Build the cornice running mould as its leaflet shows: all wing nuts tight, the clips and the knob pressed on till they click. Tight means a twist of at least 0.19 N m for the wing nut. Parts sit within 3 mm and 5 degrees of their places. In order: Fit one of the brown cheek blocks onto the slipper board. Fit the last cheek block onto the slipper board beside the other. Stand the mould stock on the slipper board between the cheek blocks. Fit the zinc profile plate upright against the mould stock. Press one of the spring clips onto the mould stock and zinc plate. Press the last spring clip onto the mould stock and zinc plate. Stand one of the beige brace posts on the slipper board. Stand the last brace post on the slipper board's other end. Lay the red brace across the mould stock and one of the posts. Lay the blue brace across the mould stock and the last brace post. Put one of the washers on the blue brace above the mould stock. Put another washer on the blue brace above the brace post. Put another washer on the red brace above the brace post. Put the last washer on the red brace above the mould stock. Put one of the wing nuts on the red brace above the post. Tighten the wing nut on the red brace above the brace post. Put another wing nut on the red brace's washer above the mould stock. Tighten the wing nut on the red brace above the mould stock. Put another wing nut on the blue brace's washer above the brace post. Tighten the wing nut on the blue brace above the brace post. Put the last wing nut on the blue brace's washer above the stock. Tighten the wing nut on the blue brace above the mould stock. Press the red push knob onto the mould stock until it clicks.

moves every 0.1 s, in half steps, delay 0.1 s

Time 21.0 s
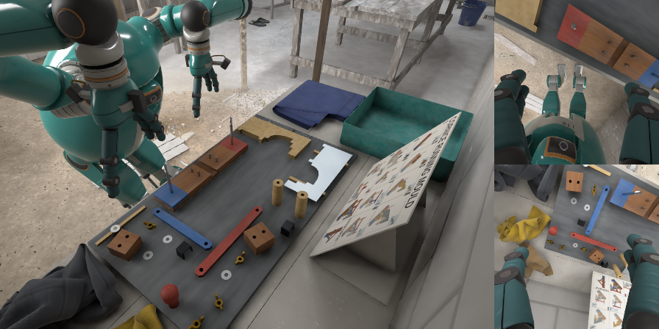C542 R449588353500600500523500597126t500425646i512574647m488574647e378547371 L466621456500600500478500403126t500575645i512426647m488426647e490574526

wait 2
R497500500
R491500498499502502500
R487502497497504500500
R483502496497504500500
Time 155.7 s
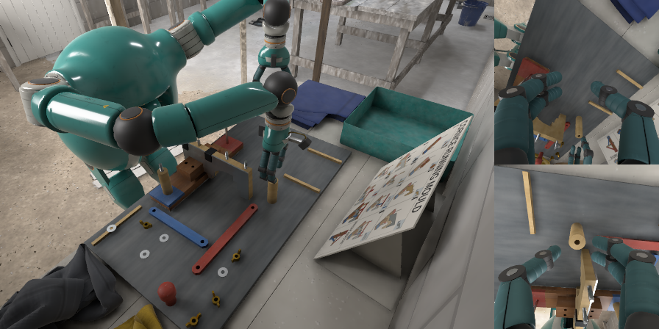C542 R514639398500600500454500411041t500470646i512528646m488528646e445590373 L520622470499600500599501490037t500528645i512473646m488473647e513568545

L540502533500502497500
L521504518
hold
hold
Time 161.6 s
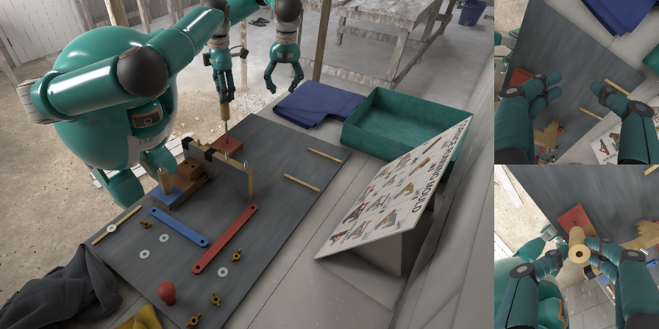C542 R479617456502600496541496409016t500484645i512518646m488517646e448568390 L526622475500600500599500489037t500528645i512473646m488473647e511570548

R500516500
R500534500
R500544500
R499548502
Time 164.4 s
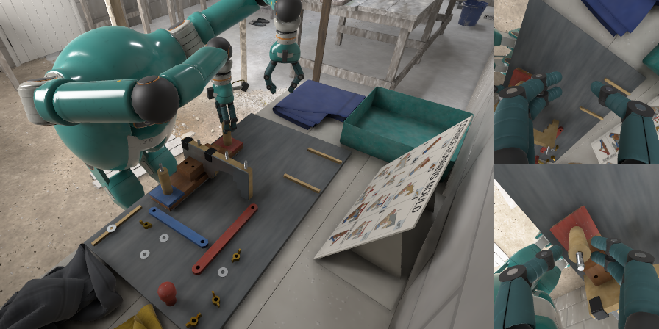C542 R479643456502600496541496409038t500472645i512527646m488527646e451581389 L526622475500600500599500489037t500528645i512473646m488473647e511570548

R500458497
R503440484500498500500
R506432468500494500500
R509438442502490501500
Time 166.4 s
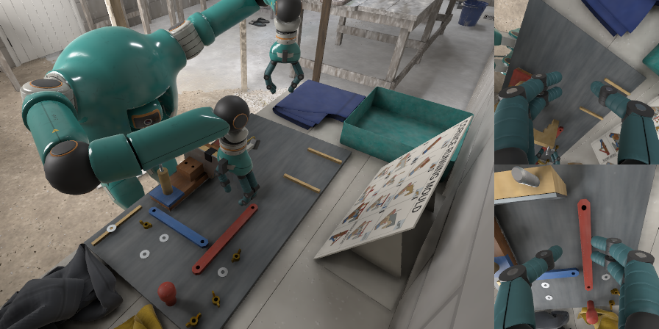C542 R490647380500600500579500439038t500472645i512527646m488527646e422593349 L526622475500600500599500489037t500528645i512473646m488473647e511570548

R501544483e494524495
R502522494
R500508500
hold
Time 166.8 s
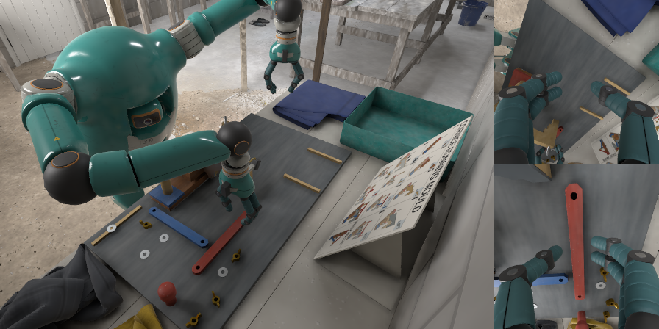C542 R490655376500600500581500441038t500472645i512527646m488527646e421596348 L526622475500600500599500489037t500528645i512473646m488473647e511570548

hold
R499514502498498499500
R497528503498498496500t500503500i500497500m500497500
R499536502t500499500i500500501m500500501
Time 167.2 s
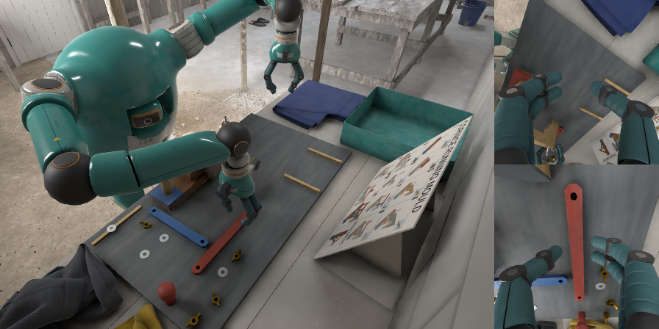C542 R490657376501600499581499442038t500472645i512527646m488527646e421598348 L526622475500600500599500489037t500528645i512473646m488473647e511570548

R498534499t500500501i500500501m500499500
R500528500i500501500m500501500
R500520500
R500514500
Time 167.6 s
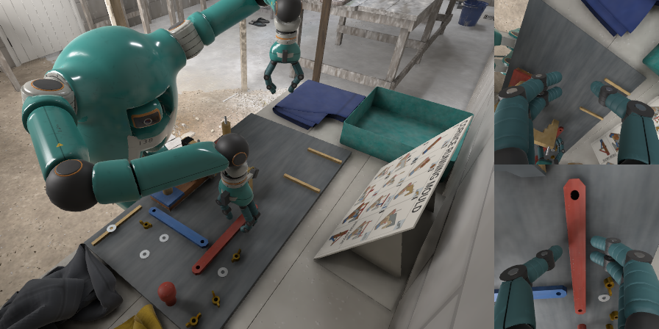C542 R490664376502600499581498442037t500472646i512526647m488526647e421601348 L526622475500600500599500489037t500528645i512473646m488473647e511570548

R500510500
R500508500
hold
Rt500500499
R500508500
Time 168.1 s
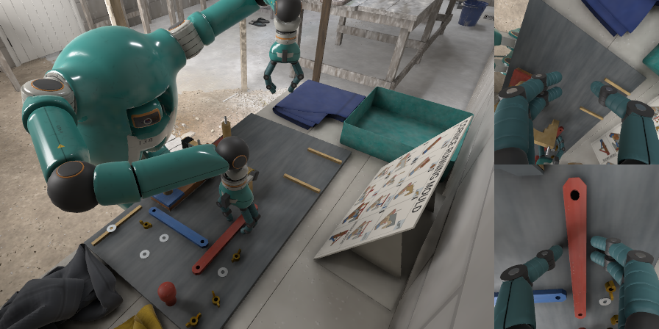C542 R490665376502600499581498442037t500472645i512526647m488527647e421601348 L525622475500600500599500489037t500528645i512473646m488473647e511570548

hold
R500504500
R500502500t500500501
Rt500503501i500496500m500496500
Rt500511501i500488500m500488500
Rt500512500
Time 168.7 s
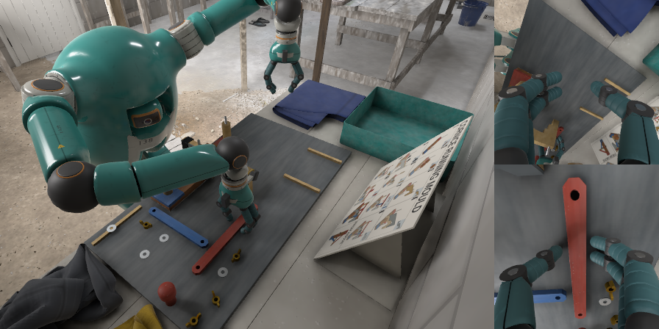C542 R490665377502600499581498442033t500473646i512523647m488523647e421601348 L525622475500600500599500489037t500528645i512473646m488473647e511570548

Rt500504499i500498500m500498500
Rt500513495i500492497m500492497
Rt500519492i500487495m500487495
Rt500521492i500485495m500485495
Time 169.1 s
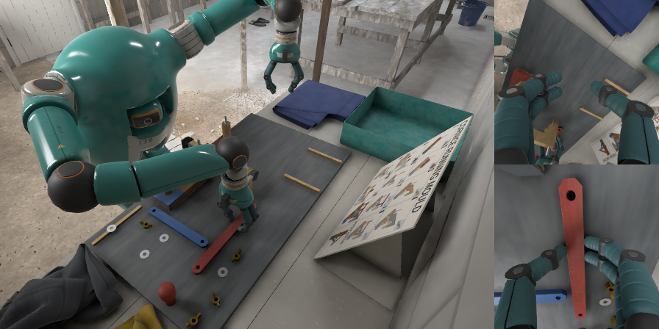C542 R490665376502600499581498442019t500480645i512517646m488517646e421601348 L526622475500600500599500489037t500528645i512473646m488473647e511570548

Ri500486495m500486495
hold
hold
R500482500
R500460500
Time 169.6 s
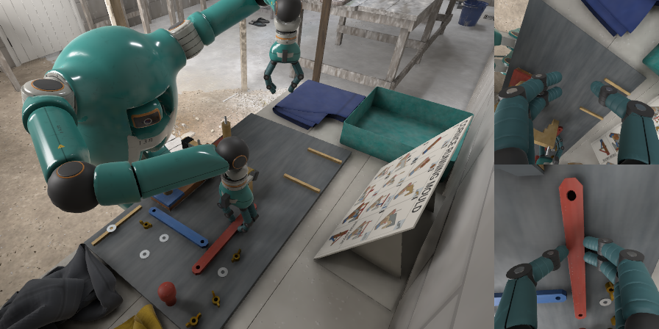C542 R490664376502600499581498442018t500481645i512516646m488517646e421601348 L526622475500600500599500489037t500528645i512473646m488473647e511570548

R500436506500498500500
R498422512500496500500
R497414516500494500500
R499412517499492502500
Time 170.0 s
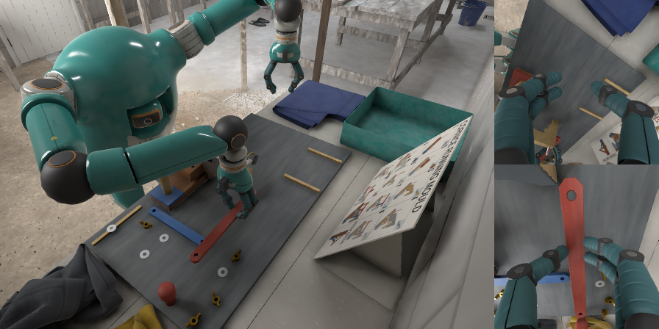C542 R490648379502600499583498444018t500481645i512516646m488517646e421593348 L526622475500600500599500489037t500528645i512473646m488473647e511570548

R499412520499490502500
R497414526500490500500
R492422538500484500500e507454514
R490434552500478500500
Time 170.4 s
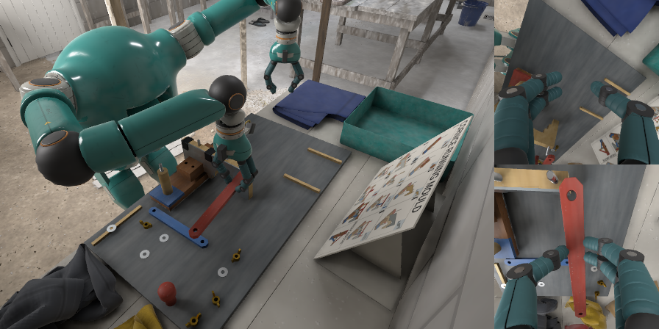C542 R488629385502600499588497452018t500481645i512516646m488517646e422583350 L526622475500600500599500489037t500528645i512473646m488473647e511570548

R489454569502472501500
R487474581502466501500
R486488585500462500500
R485496586500462500500
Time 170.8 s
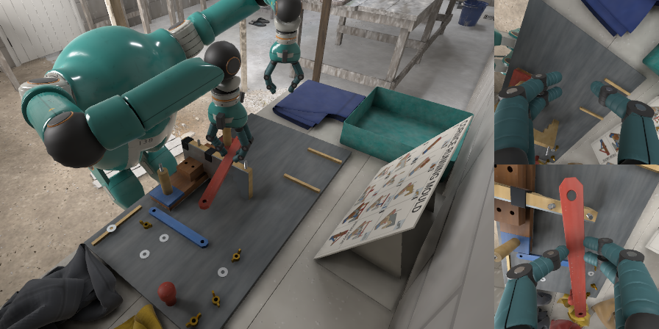C542 R486622401502600500597498475018t500481645i512516646m488517646e428579356 L526622475500600500599500489037t500528645i512473646m488473647e511570548

R483500588500462500500
R485500589500462500500
R485500589502462501500
R483502588502464501500
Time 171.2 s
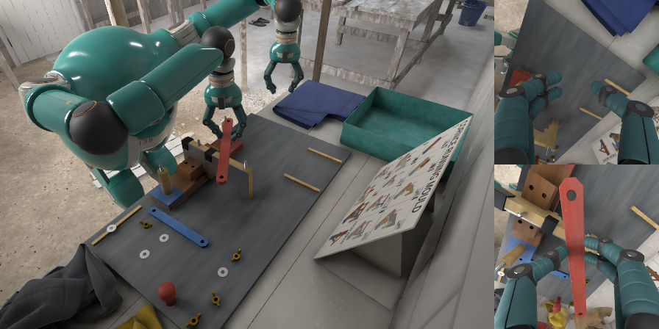C542 R482622421502600500600498504018t500481645i512516646m488517646e436579364 L526622475500600500599500489037t500528645i512473646m488473647e511570548

R483508585500464500500
R487516578500466500500
R492526553500476500500
R494530529500488500500e513508516
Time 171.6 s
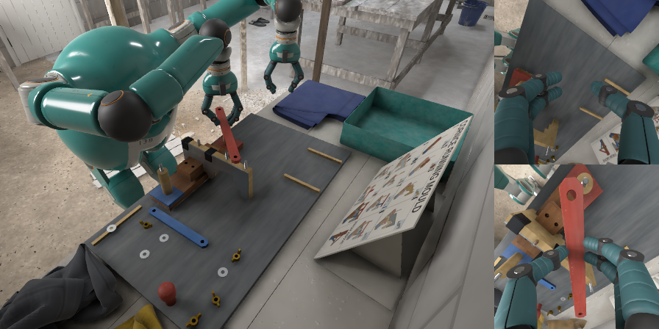C542 R479626437502600500596498527018t500481645i512516646m488517646e443580372 L526622475500600500599500489037t500528645i512473646m488473647e511570548

R497520510
R500506503
hold
R500500500
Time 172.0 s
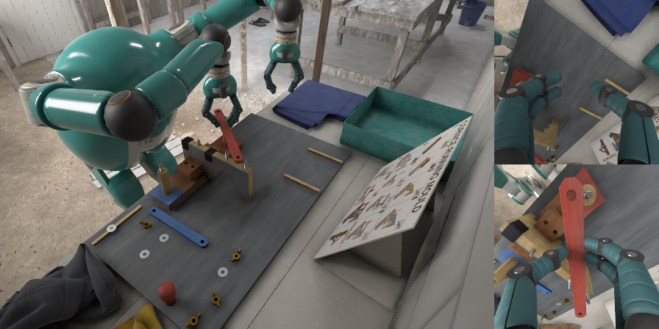C542 R479628438502600500596498529018t500481645i512516646m488517646e443581373 L526622475500600500599500489037t500528645i512473646m488473647e511570548

R500500500
R509504502
R519506505501500498500
R523508507
R523508507
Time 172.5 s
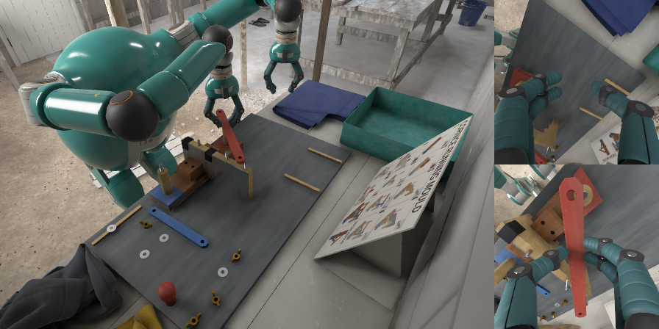C542 R482629439503600501596497529018t500481645i512516646m488517646e445582375 L526622475500600500599500489037t500528645i512473646m488473647e511570548

R515506504
R504506501
R500508500
R500508500
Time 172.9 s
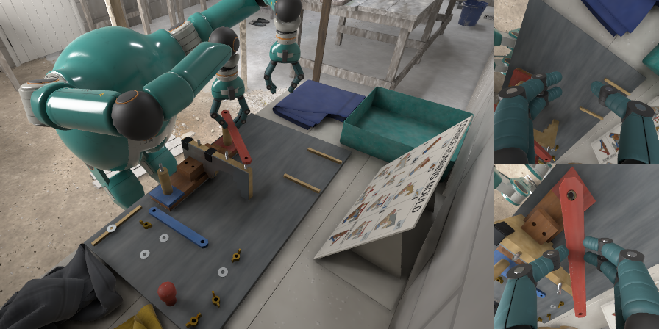C542 R484631440503600501596497529018t500481645i512516646m488517646e445583376 L526622475500600500599500489037t500528645i512473646m488473647e511570548

R499510502
R499512502
R500508500
hold
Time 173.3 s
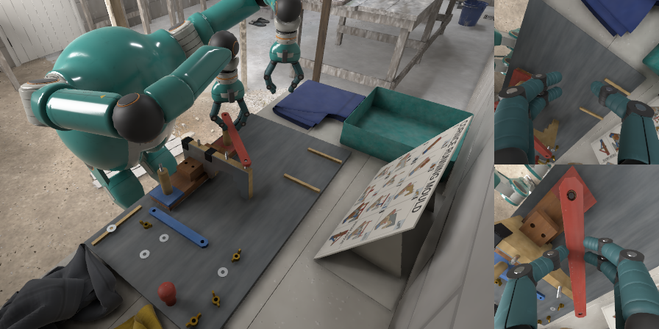C542 R484633440503600501596497529018t500481645i512516646m488517646e446584376 L526622475500600500599500489037t500528645i512473646m488473647e511570548

hold
R498508499
R498516499
R500518500
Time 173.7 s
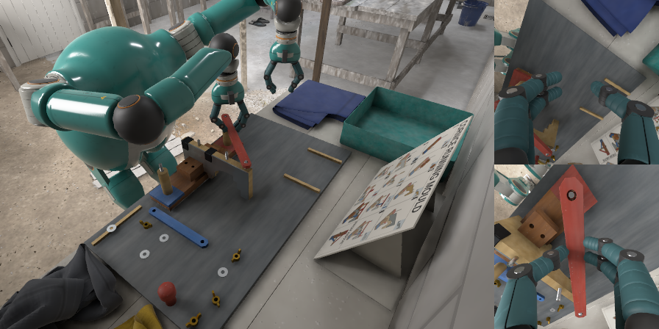C542 R484635440503600501596497529018t500481645i512516646m488517646e446585375 L526622475500600500599500489037t500528645i512473646m488473647e511570548

R502516501
R500512500
R500508500
R500504500
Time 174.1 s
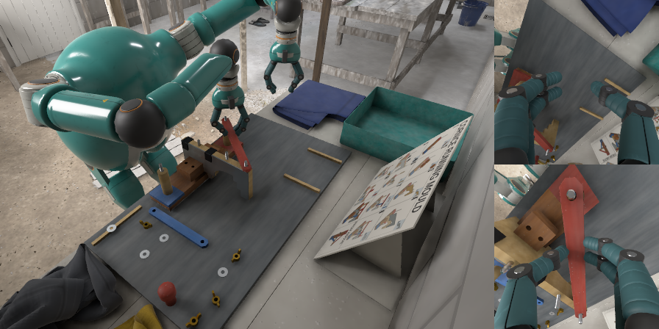C542 R484638440503600501596497529018t500481645i512516646m488517646e446587375 L526622475500600500599500489037t500528645i512473646m488473647e511570548

R500502500
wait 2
Rt500509497i500493497m500493497
Rt500499500i500499500m500499500
Rt500499500i500501500m500502500
Rt500498500i500503500m500503500
Rt500497500i500504500m500504500
Rt500495500i500507500m500506500
